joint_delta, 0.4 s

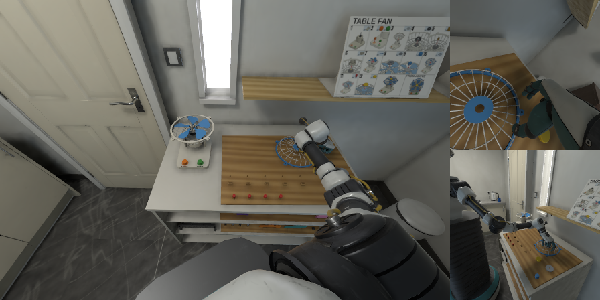R joints 13 48 63 10 -76 81, 358 -709 74, 0 0 -100, -8 -100 0, 65, tips 15 7 124, 24 87 126, 7 87 125, -10 40 66, -21 39 59. Torso joints 385. Base. Head -26 47. Camera 71 -43 705, 60 -30 -74, -44 -90 0

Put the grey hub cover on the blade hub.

R499499505498496502500t500500500i500500500m500500500r500500500l500500500 B463464433
